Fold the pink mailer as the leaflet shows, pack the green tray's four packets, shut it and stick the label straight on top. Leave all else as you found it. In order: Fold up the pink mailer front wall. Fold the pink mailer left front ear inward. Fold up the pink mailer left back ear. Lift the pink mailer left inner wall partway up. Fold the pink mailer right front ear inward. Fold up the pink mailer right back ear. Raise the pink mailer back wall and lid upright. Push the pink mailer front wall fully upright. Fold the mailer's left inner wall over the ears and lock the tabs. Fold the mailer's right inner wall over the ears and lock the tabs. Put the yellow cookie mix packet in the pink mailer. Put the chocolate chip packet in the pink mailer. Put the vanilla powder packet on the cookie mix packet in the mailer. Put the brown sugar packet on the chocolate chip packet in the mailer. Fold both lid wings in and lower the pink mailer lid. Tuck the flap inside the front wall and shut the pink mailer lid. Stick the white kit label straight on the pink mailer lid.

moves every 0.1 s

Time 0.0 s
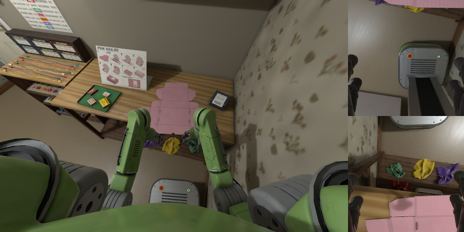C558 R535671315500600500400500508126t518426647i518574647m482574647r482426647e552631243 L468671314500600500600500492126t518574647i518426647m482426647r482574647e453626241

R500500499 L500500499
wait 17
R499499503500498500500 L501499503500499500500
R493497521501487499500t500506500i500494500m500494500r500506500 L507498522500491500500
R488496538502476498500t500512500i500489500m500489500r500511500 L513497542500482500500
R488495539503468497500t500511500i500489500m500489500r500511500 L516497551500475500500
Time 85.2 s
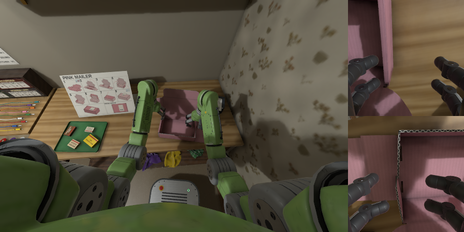C558 R540673341491600500401491513057t518458645i518531632m482531632r482470632e551634268 L475668356501600505401500513076t519546647i518454647m482454647r482546647e461631281

R540505506t500510487i500497498m500497498r500502498 L531499478
R538506505t500511489r500501499 L531501479498500501500
R535509503500500500500t500513498i500488496m500488496r500512496 L530501480e508497492
R533512501t500496505i500499500m500499500r500501500 L530502480498500500500
R529514498t500497501 L530502479498500499500
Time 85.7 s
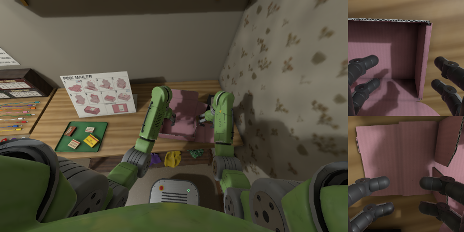C558 R559678344490599501401490513034t518472635i518523629m482523629r482477629e556635270 L491669345499600502401499513076t519546647i518454647m482454647r482546647e465632275

R525516495501500500500t500498496 L526513481
R523517493t500504495r500497501 L518530487499500500500
R521519493t500501498i500500501m500500499r500499500 L509543493
R518521494t500505498i500488496m500488496r500511496 L503547497
R513523496t500501499i500501500m500501500r500499500 L499540499500500499500
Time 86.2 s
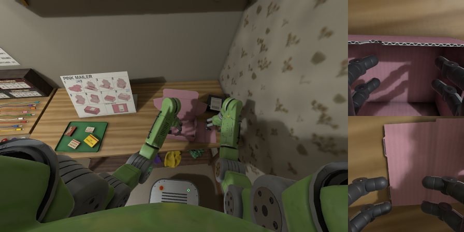C558 R571688342489599501401489513038t518471631i518525630m482525629r482474630e559637267 L500685339499600500401499513076t519546647i518454647m482454647r482546647e467638272

R506526497 L498528500
R502521498 L499518500
R500510498i500503501m500503501r500497501 L499515499
L498514498
hold
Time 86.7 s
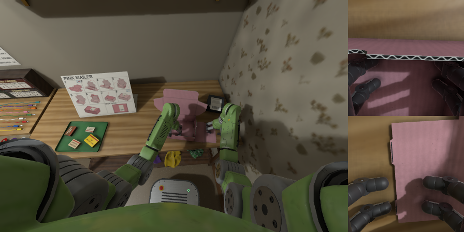C558 R573696342489599501401489513040t518472630i518528630m482528630r482472630e560639267 L500693341500600501401500513075t519546647i518455646m482455646r482547646e466640272

Li500498501r500498501
R500501502
Lm500498501
Lr500497501
Li500497502
hold
Lm500497501r500496501
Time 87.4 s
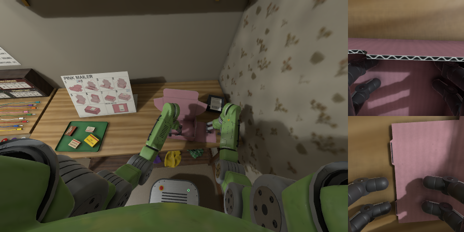C558 R573696342490599502401490513040t518472630i518528631m482528631r482472630e560639267 L500693341501600501401500513075t519546647i518455646m482455646r482547646e466640272

Li500496502
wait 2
Lt499500500
Lr500496502
R500502503 Li500496502
Lm500497501r500495502
Li500495501m500497500
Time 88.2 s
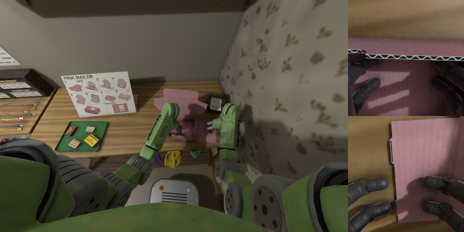C558 R573696342490599502401490513040t518472630i518528631m482528631r482472630e560639268 L500693341501600501401501513075t518546647i518455647m482454647r482547647e466640272

Lt501500500m500497500
hold
R499501501
R498503502499500501500
R496505503499500502500
R493504503 Li500495501r500495501
R491503502500500502500
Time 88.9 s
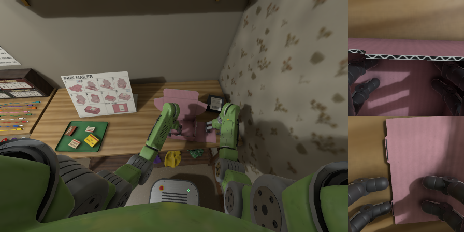C558 R572697343488599501402488513040t518472630i518528631m482528631r482472630e560639269 L500693341500600501401500513076t519546647i518454646m482454647r482546647e466640272

R493502501501500505500
R496501501501500510500
R498499501501500512500r500504501 Lm500498500
R498498501501499512500r500505501
R497497501500499508500t500502500r500506500 Li500494502m500498500
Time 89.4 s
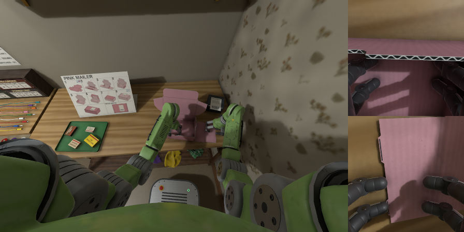C558 R570696343474597504404474513042t518470631i518528631m482528631r482468631e562639269 L500693341500600501401500513075t519546647i518455646m482454647r482547647e466640272

R496497501t500503500r500507500 Lm500498500
R495496501r500508499 Li500493501m500497499
R494495501t500504499r500509498 Lm500498499
R493492501t500505499r500510498 Lm500500499
R491489502 Lm500502500r500493500
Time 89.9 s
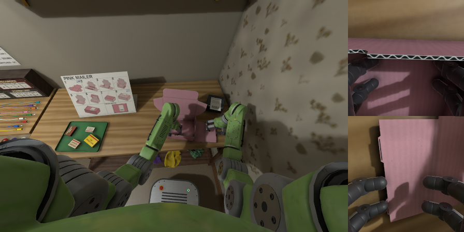C558 R570692343472596504405472513042t518470632i518528631m482528631r482467632e562638269 L500693341500600501401500513075t519546647i518455646m482452646r482547647e466640272

R488487502t500506498r500512497
R485486502 Li500491502
R482487502t500506497r500513496 Lr500492501
R480489502t500503498r500514496 Lr500491501
R477490502t500498500r500518496 Li500490502
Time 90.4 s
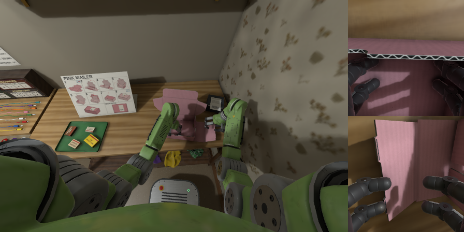C558 R565684344473596505405473513037t518475629i518528631m482528631r482465631e561637269 L500693341501600501401501513074t519546647i518455646m482454646r482548646e466640273

R474492503t500497501r500519496
R473498503498499499500r500517499 Li500490501r500491501
R476504503498499497500t500497502 Li500490501
R482510502r500503504 L499514498r500492501
R489514501499499500500r500496506
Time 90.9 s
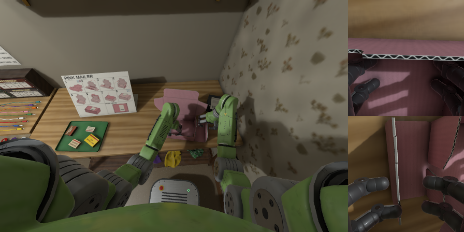C558 R555681346476597504404476513040t518472631i518528631m482528631r482488623e558637270 L500693341501600501401501513076t519545647i518453646m482454646r482545646e467640273

R495512500r500490508
R499507501r500488507 Lt500501500
Rr500490504 Lr500493502
Rr500492502 Lr500493502
Rr500494500 Lr500493502
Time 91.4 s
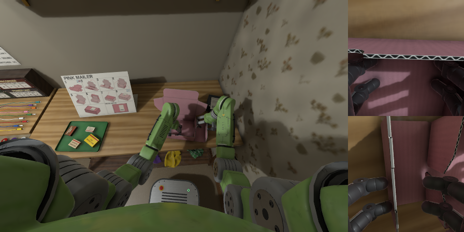C558 R554684345476597503404476513040t518471631i518528631m482528631r482473633e558637269 L500693341501600501401500513077t519546647i518453647m482454646r482546646e466640272

Li500492501
Rt500502500i500497500m500497500r500497500 Lr500494501
R502503501i500495500m500495500r500496500
R505504500499500499500i500495500r500497500
R506504500t500500499i500495500m500495500
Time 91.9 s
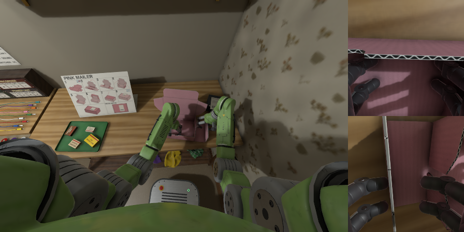C558 R555684345476597503404476513036t518473631i518524631m482524630r482467632e558637269 L500693341500600501401500513076t519546647i518454646m482454646r482546647e467640272

R506504501500500499500i500495500m500495500
R506504501500500498500i500495500m500495500
R506504501i500495500m500495500
R506504501i500495500m500495500
R506504501500500499500t500500501i500495500m500495500
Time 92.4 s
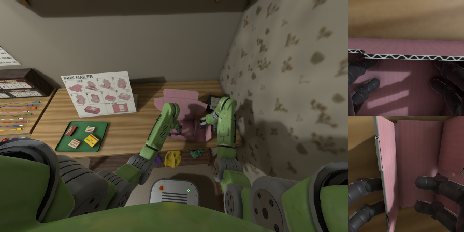C558 R558686345478598502403478513029t518472630i518517631m482517630r482467632e558638269 L500693341500600501401500513076t519546647i518454646m482454646r482546647e467640272

Ri500495500m500495500
Ri500495500m500495500
Ri500495500m500495500
Ri500495500m500495500 Lr500494501
Ri500495500m500495500
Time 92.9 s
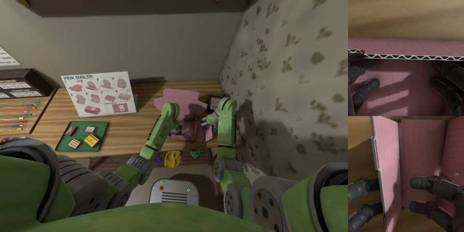C558 R559686345479598503403479513023t518471631i518510631m482510631r482467632e558638269 L500693341500600501401500513076t519546647i518454646m482454646r482546647e467640272

Ri500495500m500495500
Rt500496502i500498500m500498500r500501500
Rt500502500i500493495m500493495r500511497
Rt500511496i500484488m500484488r500523491
Rt500520490i500477480m500478480r500530484 Li500492501
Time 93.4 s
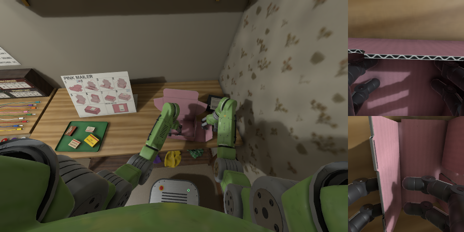C558 R559686345479598503403479513012t518473631i518501626m482501626r482475630e558638269 L500693341500600501401500513076t519546647i518454646m482454646r482546647e467640272

Rt500515493i500483486m500483486r500523488
Rt500515493i500481490m500481490r500523488
hold
Ri500481489m500481489r500524487
R501498501500500499500t500516490i500481485m500482485r500525484 Lr500495501
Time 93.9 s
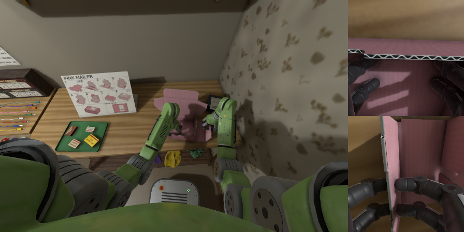C558 R559686345479598503403479513000t518480631i518494626m482494626r482480630e558638269 L500693341501600501401500513076t519546647i518454646m482454646r482546646e467640272

R501492501499500497500i500482484m500482484
R499484501499500495500
R496478502499500495500
R490474503499500495500
R481471504499500495500
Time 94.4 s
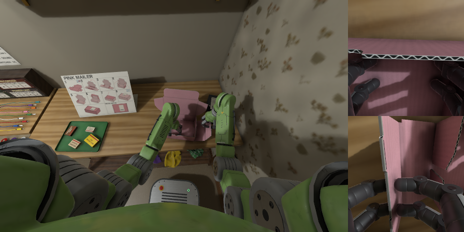C558 R556678345486599502402485513000t517480631i518494626m482494626r482480630e557635270 L500693341501600501401500513078t519546647i518452646m482454646r482544646e467640272

R471474505499499493500
R461479506499499492500 Li500494502r500497502
R464485506499500493500 Li500495502
R480493503i500481482 Lr500498502
hold
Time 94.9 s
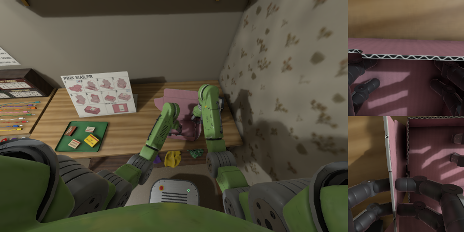C558 R542669347497600500401497514000t517480631i518494626m482494626r482480630e550631275 L500693341501600501401501513077t519546647i518453647m482454646r482545647e467640272

Rm500481482 Li500495501
hold
Li500495501r500498501
R501499501t501513492i500485487m500485487r500520488 Li500495501r500498501
R510501500t501504498i500494496m500494496r500508497 Lr500499501
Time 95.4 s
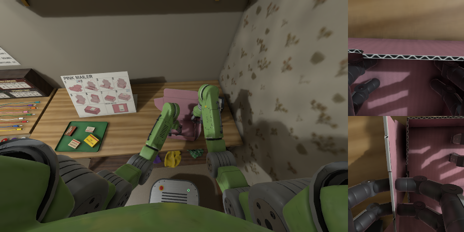C558 R542669347496600500401496514000t517480631i518494626m482494626r482480630e550631275 L500693341501600501401500513077t519546647i518453647m482454646r482545647e466640272

R520499498t500499500i500500501m500500501r500500501 Li500496501
R520484498t500498500i500501500m500501500r500499500
R519469499501500499500t500497500i500502499m500502499r500498499
R531476501505500497500t500497500i500502499m500502499r500498499 Li500497501r500500501
R546493502510500496500t500495500i500508501m500508501r500494500
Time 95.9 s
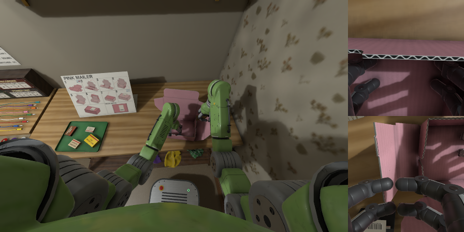C558 R553660346498600504401497513004t517477631i518496627m482496627r482478630e554627273 L500693341501600501401501513077t519546647i518453646m482454646r482545646e466640272

R554508502511500496500t500491500i500521503m500521503r500489502 Lr500500502
R552517500509500497500t501491501i500528503m500528503r500489503 Lr500501502
R540531499505500498500t501495500i500524502m500524502r500494501
R523541499t501500500i500515501m500515501r500499499 Li500498502
R496535502t500503500m500507501r500503498
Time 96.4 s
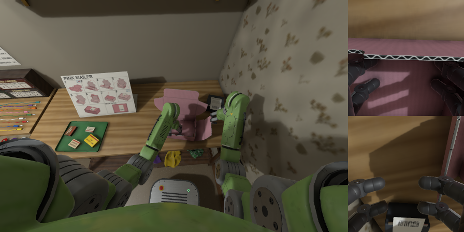C558 R576672346501599517401499513041t518468631i518525630m482525630r482468632e559637266 L500693341500600501401500513076t519546647i518454646m482454646r482546647e466640272

R472521504t500504500r500504499
R458503506t500503499i500502500 Lr500500501
R453491506500500499500i500502501m500501500
R453489507
R456494506i500502501r500501500
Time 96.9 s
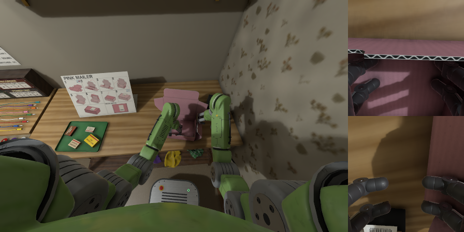C558 R557673349503599517401501513040t518472631i518527631m482528631r482471631e553638266 L500693341501600501401501513076t519546647i518454647m482454646r482546647e466640272

R461500506 Li500497501
R466505505i500502500
R471509504
R476512504 Lr500501501
R484515503
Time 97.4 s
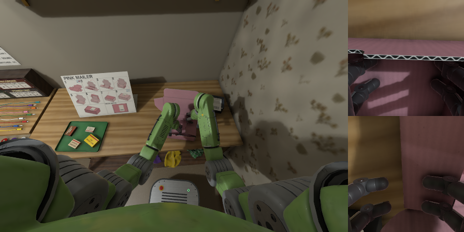C558 R539676351503599516401501513040t518472630i518528630m482528630r482472631e549638269 L500693341501600501401500513077t519546647i518453646m482454646r482546647e466640272

R490516502
R494518501
R497519501i500503502
R500521501
R502521501
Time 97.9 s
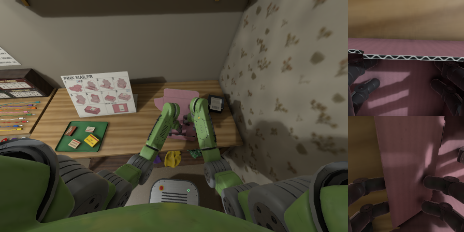C558 R536685351502599516401500513042t518472630i518529631m482528630r482472631e548639268 L500693341501600501401500513077t519546647i518453646m482454646r482546646e466640272

R502513501 Li500498502
Ri500500501 Lr500502502
Ri500499500
hold
Rt500503500m500497500 L497513497t500503500i500495501m500497500r500505501
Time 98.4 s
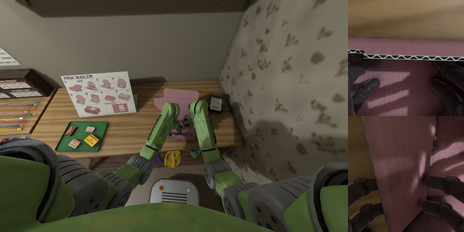C558 R537688351502599517401500513043t518471630i518530631m482528630r482472631e548640267 L500693341501600501401500513076t519546647i518454647m482454646r482546647e466640272

R501502501499500500500t500505500m500495500 L497507497t500509500i500488501m500492501r500512501
R503502500498500501500t501500500 L497500497t500514500i500480500m500486501r500520500
R504501500497500501500t500499500m500495500 L499493497t500515500i500472498m500483500r500529498
R504501499497500501500t500501499i500494498m500495498r500505498 L502488498500500500500t500517500i500469495m500482500r500529495
R504500498498500501500t500503499i500494498m500494498r500506498 L505489497500500499500t500515500i500486498m500485499r500528492
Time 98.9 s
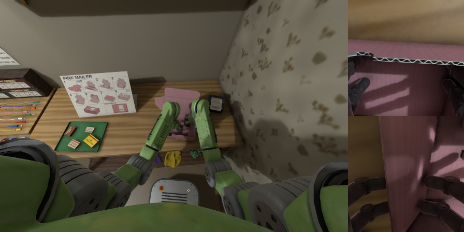C558 R538688350501599513401499513040t518473630i518529631m482524631r482473631e549639266 L501690339500600500401500514122t519564647i518427646m482435647r482568648e467639270

R504500498498500501500i500494498r500506498 L508496495500500498500t500509500i500498500r500521492
R504500499497500500500t500503499i500495498m500495498r500504499 L510500494500500498500t500504500i500506503
R505502499497500500500t500502500m500495499 L510501495500499498500
R503506500t500502500i500496499m500495499r500502500 L510501496500499498500i500502501r500506497
R501510499t500502500i500497500m500495499r500502500 L510501496500500498500r500503498
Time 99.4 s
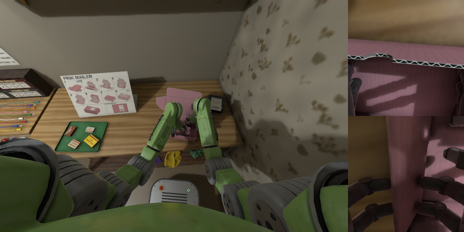C558 R540690350499600509401498513030t519477629i518523629m482520629r482479629e549639269 L506689337504600500401504513126t519574647i518425647m482426646r482585642e467640270

R501512499t500502500i500497500m500495500r500503500 L506501497i500501500r500499501
R501512498t500502499i500496499m500495499r500504499 Lr500492504
R500509498t500502499i500496499m500495499r500505499 Lr500490505
Rt500502499i500496499m500494498r500506498 Lr500490504
Rt500502499i500496499
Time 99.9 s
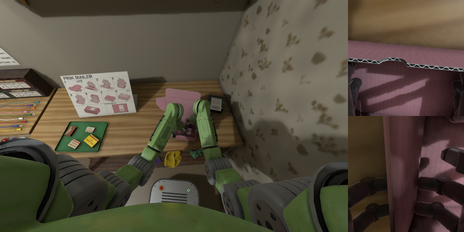C558 R540693350499600509401498513024t519480629i518520628m482517628r482479628e549639269 L507690337505600500401505514126t519574647i518426647m482426646r482577646e468640270

Rt500503499i500495499m500494498r500507498
Rm500493498r500508498
Ri500494498m500493497
Rt500503500i500494498m500492497r500509498 L500499498
Rt500503499i500493497m500491496r500510497
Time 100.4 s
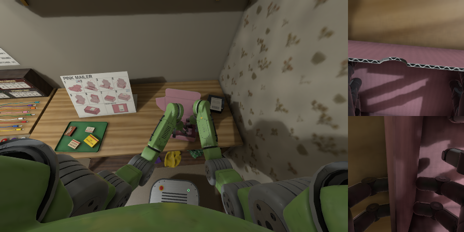C558 R540693350499600509401498513021t519482628i518519628m482516628r482480628e549639268 L507690337505600500401505514126t519574647i518426647m482426646r482574647e467640270

R500502499t500503499i500493497 L500499498
Rt500504498i500492496m500490495r500511496
Rt500504499i500492496m500490495
Ri500491495m500489494r500512496
R499501499500499501500t500504499m500489494e500506501 L503500499e502505503
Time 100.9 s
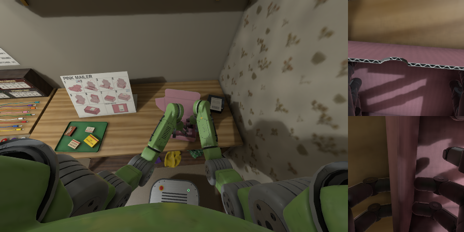C558 R540694350500600509401498513017t519483627i518517628m482515628r482482627e549639268 L507689336505600500401505514126t519574647i518426647m482426646r482574647e467640270

R499501499500499503500i500491495m500488493r500511496 L511501498
R500501499500499505500t500504499m500488493r500512496 L518502497
R500501499501499506500t500504498i500491495m500487492 L520501497
R500501499501499507500t500505498i500491495r500512495 L517503497
R500500498500500507500i500490495m500486491 L509507498
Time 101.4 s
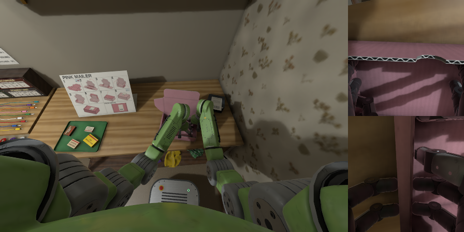C558 R540692350491599510401490512013t519485627i518514627m482513628r482485626e551640268 L515689335504600500401504513126t519574647i518427647m482426646r482574647e471639272

R499500499500500506500m500485490r500511495 L502511499500500499500
Rt500505499i500491495m500485490r500511496 L499513499m500498500
Rt500505498i500491494m500485489r500512495 L499514499i500498499
Rt500506498i500491494m500485489 Lt499498500i500497498m500496499
Ri500490493m500484488r500513494 Lt499497501i500496498
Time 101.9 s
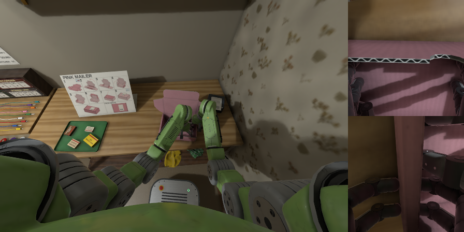C558 R540693351486599510402485512010t519486626i518512626m482512628r482486626e551640269 L517692336502600501401502513126t519577645i518429648m482429648r482576646e472639273

Rt500506498i500490493 Lt499496501m500495498r500497501
Ri500489493m500483487r500513494 L496511498t498495502i500495498m500495498r500496501
Rt500507497i500489492m500483486r500514493 L497509498m500494497
Ri500488491m500482485r500515493 L497502498t498494503r500495502
L499496496499501496500i500495499
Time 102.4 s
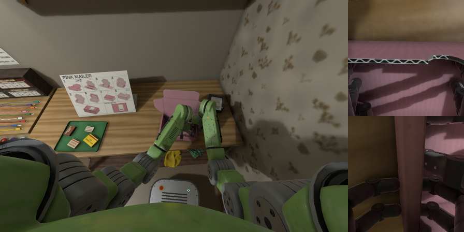C558 R540692350486599509402485511009t519486626i518511626m482511627r482487625e551640268 L516691336502600500401502513126t518575646i518425646m482426646r482575646e472639273

L502496494499500496500t499494502m500495498
Rr500514494 L504500493500499497500
Ri500489492 L503508494t500497501m500496499r500498501
L502513495i500497498
L501514496499500498500t500496502
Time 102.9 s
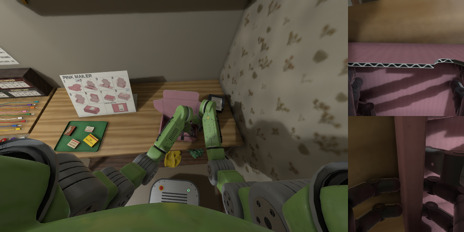C558 R540693350486599509402485511006t519487625i518509626m482510627r482488625e552640268 L518692335503600501401502511126t517576646i518428648m482428648r482575646e472639272

Rt500506498i500491493 Lt501495502
Rr500513495 Lt501494503i500494497m500492497
Lt501493503m500492496r500494502
Rt500504500i500494496m500488491r500509497 Li500493497m500491496
R497500500t500501500i500498499m500497498r500502499 Lt501492503
R497501500t500499500i500501500m500501500r500499500 Li500492497m500490496r500494503
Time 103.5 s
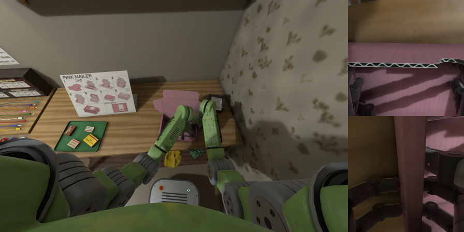C558 R540693351486599510402485511007t519487626i518509626m482510627r482488625e552640269 L518692335502600501401502511126t518576646i518428647m482429648r482575646e472639273

R498503499t500498500 Lm500490495r500493503
R498504500t500498500i500502500m500502500r500498501 Lt502491503i500492497m500489495
R499503500t500498500i500503500m500503500r500498500 Li500492496
R499499500t500496500i500504500m500504500r500497500 Li500492496
R500489499500499498500r500497500 Lm500489495
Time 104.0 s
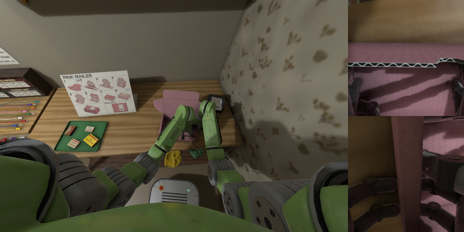C558 R540693350486599510402485512014t519483626i518513626m482513627r482484625e552640268 L518692335501600501401501512126t518575646i518427646m482427647r482575646e473639273

R501480499500499497500t500498500r500498500 Lt502491503i500492497
R502476499500499496500t500499502i500504502m500504502r500498502 Lr500493502
R502476499499499496500t500499503i500505503m500505502r500498503 Li500492497m500489495
R502475499499499496500t500499504i500505504m500505503r500497504 Li500492497m500489495
R501476499499499496500t500499503i500504503m500504502
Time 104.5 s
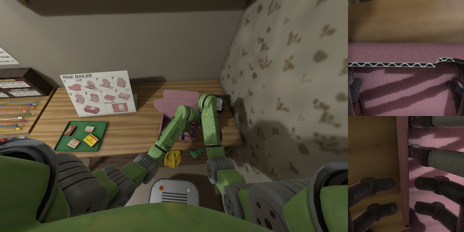C558 R541680350493599509401492510022t519480629i518519629m482519630r482481629e551638269 L518692335501600501401501512126t518574646i518426647m482427647r482574646e473639273

R499480499497499495500t500499502r500498502
R497485500495500495500i500502501 Lr500494503
R498491501 Lm500488495
R499497500499500499500
hold
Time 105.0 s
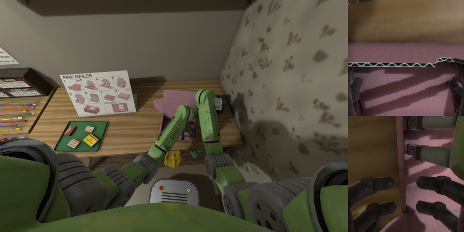C558 R540675349498600505400498510025t519479631i518521630m482521630r482479630e550635273 L518692335501600501401501512126t518574646i518426647m482427647r482574647e473639273

Lt502491503
R501501500 Lm500488494
Rt500502500i500499500m500499500r500501500 Lr500495502
R502500500t500506500i500495500m500495500r500505500 Li500492496
R503500500
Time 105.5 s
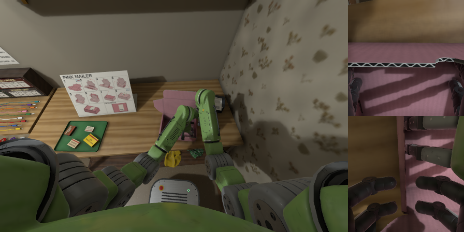C558 R540675349498600505400498510022t519481631i518520630m482520630r482480630e550635273 L518692335501600501401501512126t519574646i518426647m482427647r482574647e473639273

R502504500i500495500m500495500r500505500
R501509500t500502500i500495500m500495500r500505500
R501512500t500502500i500495500m500495500r500505500 Lm500487494
R501512500t500503500i500495500m500495500r500505500 Lr500495501
R500512500t500503500i500495500m500495500r500505500 Lm500487493
